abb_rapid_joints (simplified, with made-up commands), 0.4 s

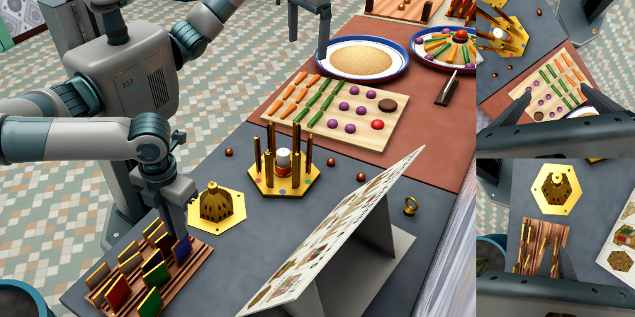R joints 132 44 -125 102 -62 82 -54, 579 -292 108, 0 0 -100, 98 18 0, 14. L joints 151 51 -124 105 -52 98 -64, 481 339 242, 0 0 -100, -94 34 0, 128. Torso joints 487. Base. Camera 1076 -572 794, -53 52 -67, 75 66 -8
T_ROB_R: MoveAbsJ [132.5,43.8,-125.1,102.1,-62.0,81.5,-53.7], v10, fine, tool0;
T_ROB_R: g_MoveTo 14.4;
T_ROB_L: MoveAbsJ [151.0,51.0,-124.5,105.4,-52.5,97.6,-64.5], v10, fine, tool0;
T_ROB_L: g_MoveTo 128.0;
Set_torso [486.6];
Set_base [0.0,0.0,0.0];

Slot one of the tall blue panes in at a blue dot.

T_ROB_R: MoveAbsJ [128.6,45.2,-123.3,103.8,-65.4,80.4,-51.8], v60, fine, tool0;
T_ROB_L: MoveAbsJ [151.0,51.0,-124.5,105.3,-52.4,97.6,-64.5], v10, fine, tool0;
Set_base [-0.1,0.1,0.0];
